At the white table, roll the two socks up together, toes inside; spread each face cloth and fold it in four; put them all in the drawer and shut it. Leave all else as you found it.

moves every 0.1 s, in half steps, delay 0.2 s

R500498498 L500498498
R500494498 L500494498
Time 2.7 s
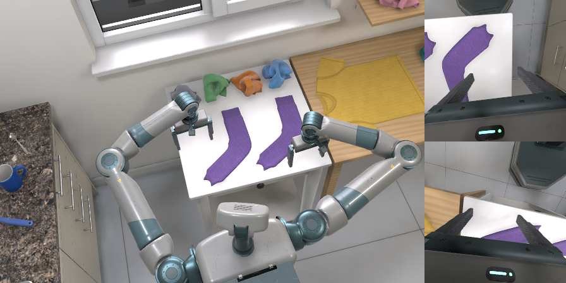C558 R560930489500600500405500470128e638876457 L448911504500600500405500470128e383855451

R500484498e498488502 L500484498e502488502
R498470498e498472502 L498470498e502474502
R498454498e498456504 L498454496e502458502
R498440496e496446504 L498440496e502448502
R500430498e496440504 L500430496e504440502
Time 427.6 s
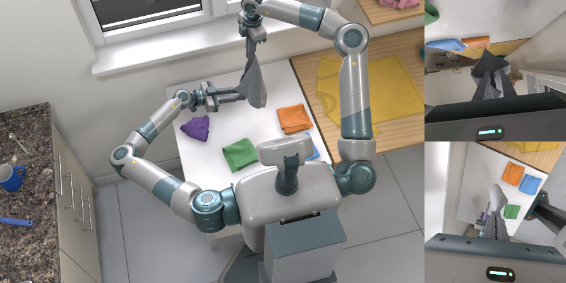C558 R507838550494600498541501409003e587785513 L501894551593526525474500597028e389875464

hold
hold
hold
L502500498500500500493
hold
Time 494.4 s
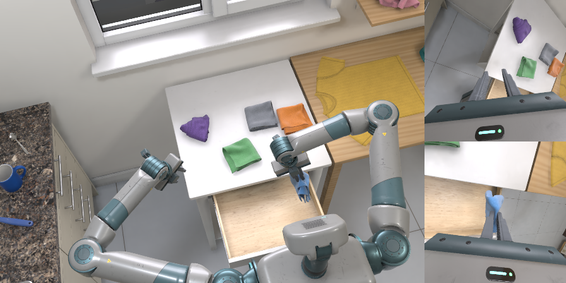C558 R550911459530595507593469520010e612832470 L435896460517591539564460566040e378839363

hold
R504502499500500498500
R506506499
R508516500
R512524501500500498500
R516536502501500496500
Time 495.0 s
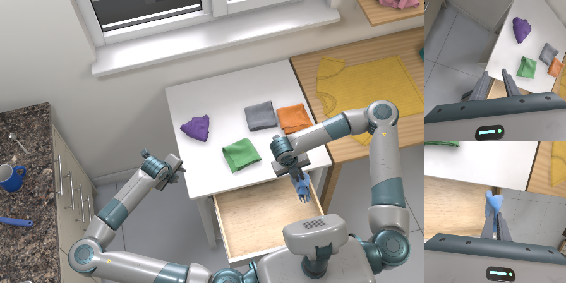C558 R550911459530595507593469520010e612832470 L435896460516591539564460566040e378839363

R520544502
R520550504501500496500
R520552504501500496500
R519552506501500494500e495528503
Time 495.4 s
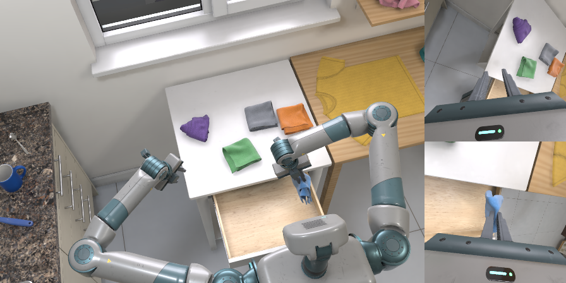C558 R552917459532595507592468520010e613836470 L435896460516591539564460566040e378839363

R520554504
R517554506503500495500
R513554505503500495500
R502550502504500493500
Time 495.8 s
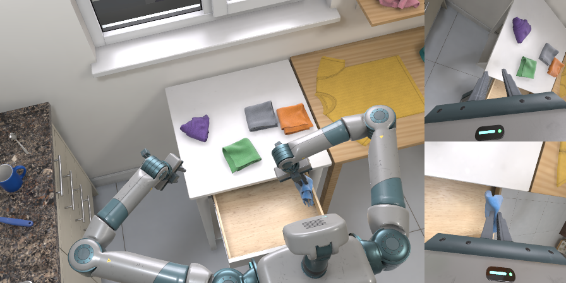C558 R555925460534594507591465520010e613841470 L435896460517591539564460566040e378839363

R486544499502500492500
R471536491502500492500
R461528491502500492500
R458528488502500492500
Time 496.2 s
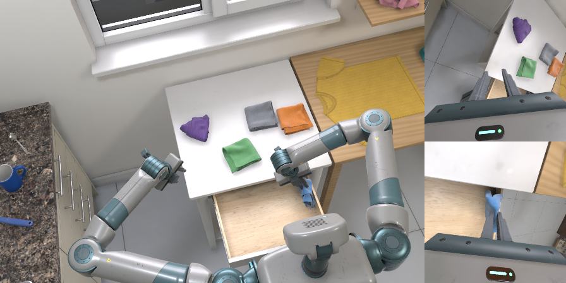C558 R556934461538592508590462520010e610846471 L435896460516591539564460566040e378839363

R457528490504500493500
R459532491504500493500
R461532491503500495500
R465530492501500494500
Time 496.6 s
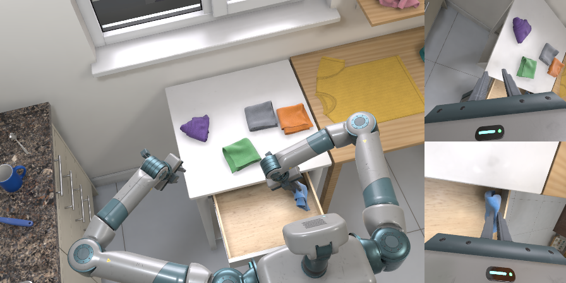C558 R549939460542590509588457519010e599850471 L435896460516591539564460566040e378839363

R471524493
R481518494501500496500
R488512497
hold
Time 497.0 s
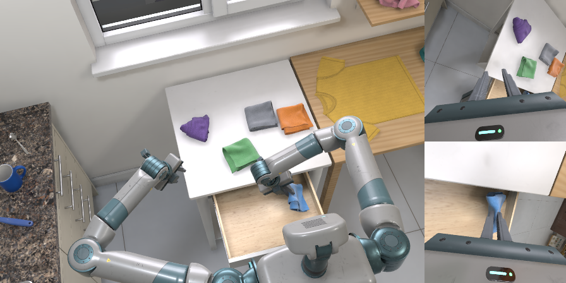C558 R543944459545589509587454519010e590855470 L435896460516591539564460566040e378839363

hold
R500498498
hold
hold
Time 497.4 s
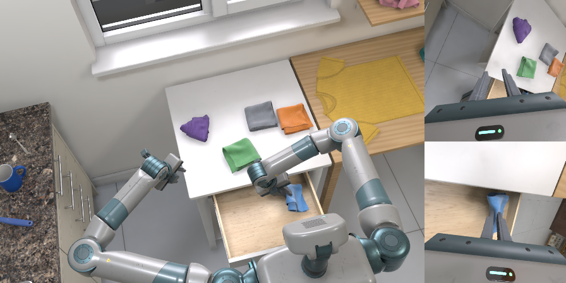C558 R541946458546588510586453519010e588856470 L435896460516591539564460566040e378839363

R500500498
R497504497500500498500
R492508498501500496500
R486512497501500494500
R482518498502500492500
R476526497502500492500
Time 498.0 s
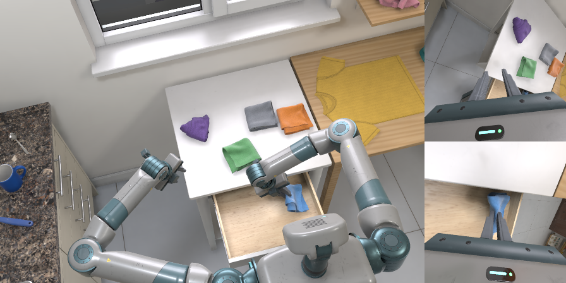C558 R540947458547588510586452519010e586857470 L435896460516591539564460566040e378839363

R476530499504498493500
R475532501504498493500
R477534501504500491500
R477534501502500490500
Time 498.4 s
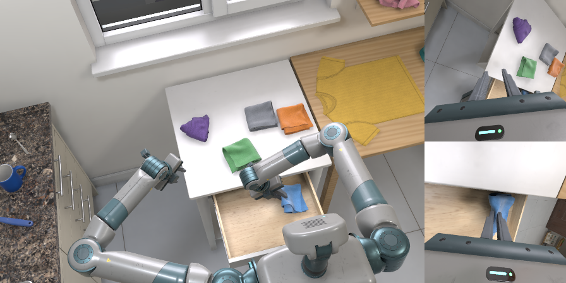C558 R536951458551586511584448518010e579860468 L435896460516591539564460566040e378839363

R482530500502500492500
R485526501503500495500
R492518500503500497500
R496512501
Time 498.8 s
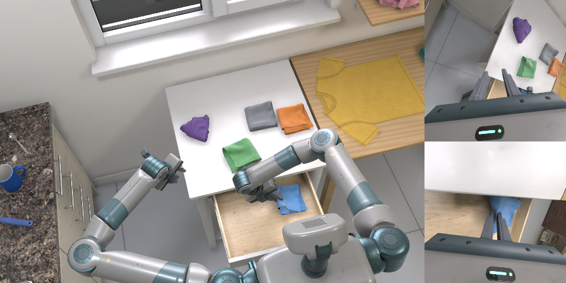C558 R532957458555583511581444518010e572865466 L435896460516591539564460566040e378839363

hold
hold
hold
hold
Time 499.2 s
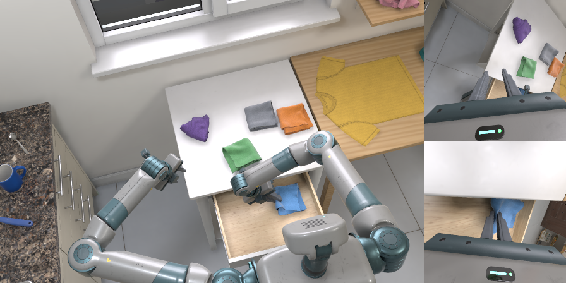C558 R531959459556582512580443517010e569867464 L435896460516591539564460566040e378839363

R500498498500500500532
hold
hold
hold
hold
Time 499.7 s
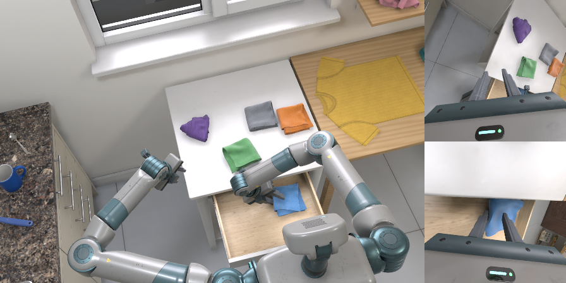C558 R531959459556582512580443517042e569867464 L435896460517591539564460566040e378839363

R500496498
R498494500
R496492499
R496492499
R498492498
hold
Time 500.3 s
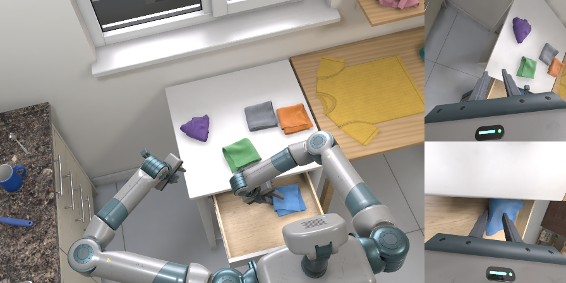C558 R530958459556582512580443517042e568867464 L435896460517591539564460566040e378839363

R500496498
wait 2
R497494497
R493488496
R485478495500500502500
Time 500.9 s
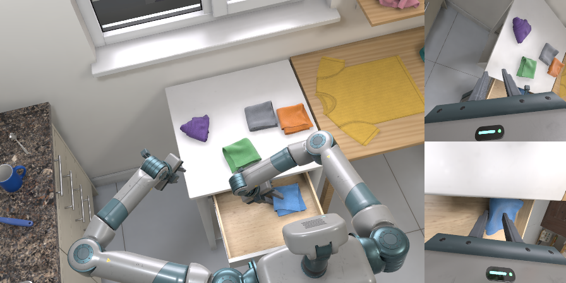C558 R530958458556582512580443517042e568866464 L435896460516591539564460566040e378839363

R477470493499500504500e482466500
R471454491498500508500e481442504
R469440491497500512500e492436506
R473428492496500518500e511434513
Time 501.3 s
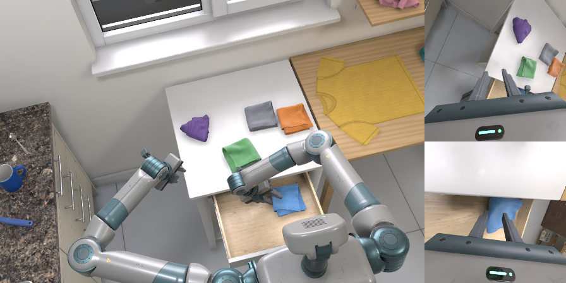C558 R528955458555582512581443517042e567864464 L435896460516591539564460566040e378839363

R479424491496500520500e529444515
R487432493496500518500
R491440494495500515500
R497456495
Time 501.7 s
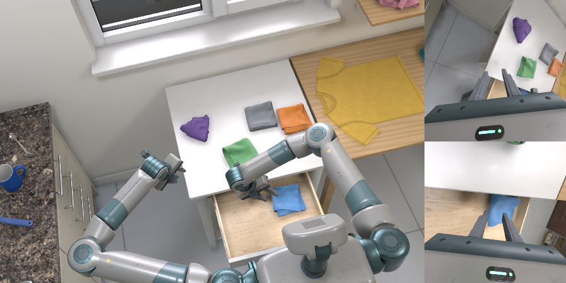C558 R523945457548587511585450518042e567853466 L435896460517591538564460566040e378839363

R499470496498500508500
R500482498499500504500
hold
hold
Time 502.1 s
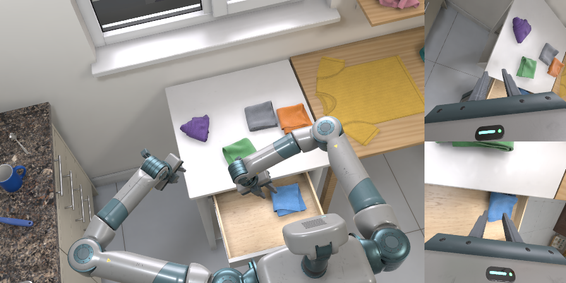C558 R522937456542590509588457519042e572848468 L435896460517591539564460566040e378839363

hold
R502492500500500502504
R501480504499500506500
R497460512497498512500
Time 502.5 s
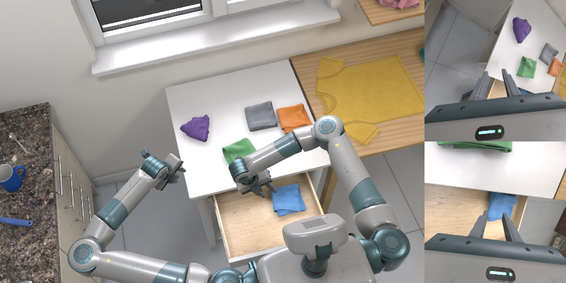C558 R521936456541591509588458520042e572848468 L435896460517591539564460566040e378839363

R495442521496496520500
R489428539493494529500
R483422556489492539500
R478430579488492542500
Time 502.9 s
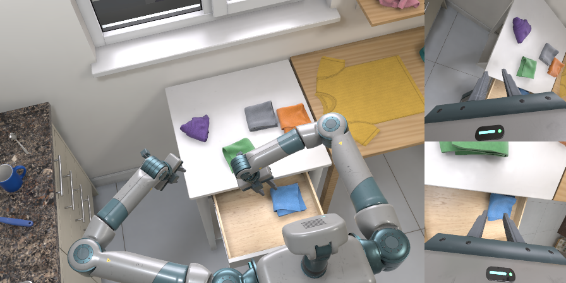C558 R521931458536593508590463521046e576844469 L435896460517591539564460566040e378839363

R474442597487490546500
R469458610487490546500
R467470620487490546500
R466486624486490546500
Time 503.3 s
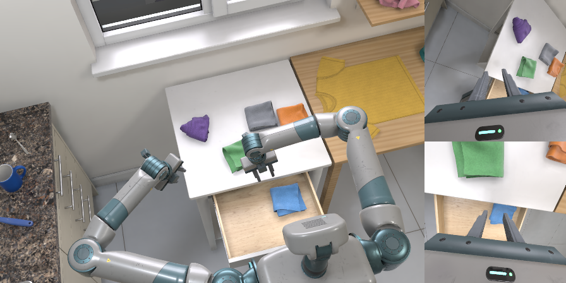C558 R517920469515599504595485527046e591840471 L435896460517591539564460566040e378839363

R466500624486490544500
R469512610489492539500
R473518592491492531500
R481516565495494521500
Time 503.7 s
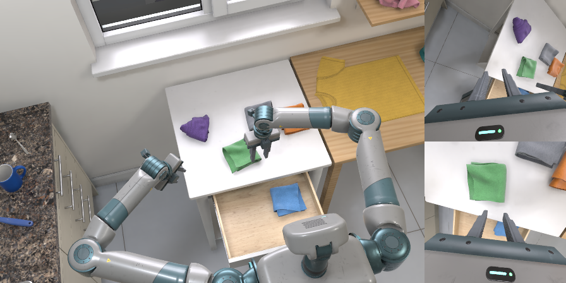C558 R512917489490599495594511532046e601845471 L435896460516591539564460566040e378839363

R487514540497496514500
R494508519
hold
hold
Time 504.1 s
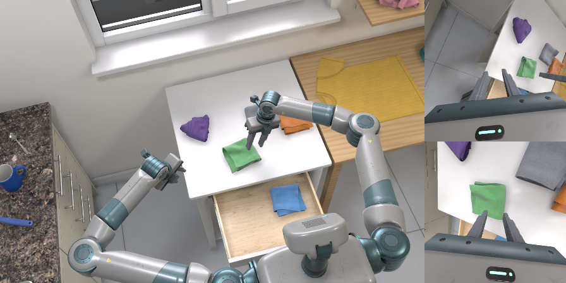C558 R508919502476597490590526535046e601852471 L435896460516591539564460566040e378839362

hold
R502502500500500500503
R502506502
R499514504500498500500
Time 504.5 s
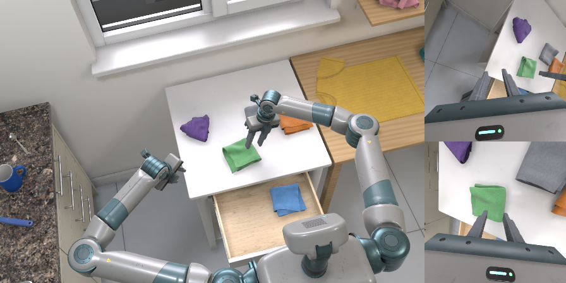C558 R507920503475596490590527535046e601853471 L435896460516591539564460566040e378839362

R499522506500496500500
R496536507502492500500
R496546507502490502500
R495554505
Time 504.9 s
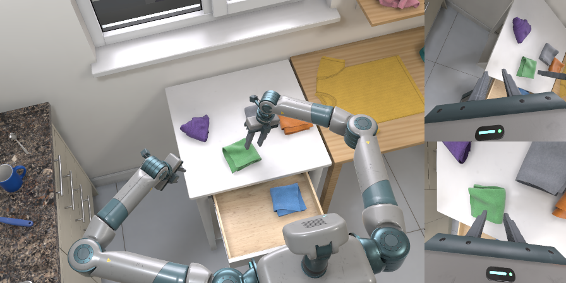C558 R507923504475596489589527536049e600854471 L435896460516591539564460566040e378839362

R495552503500494500500
R496548499500496500500
R497540497
R498528498
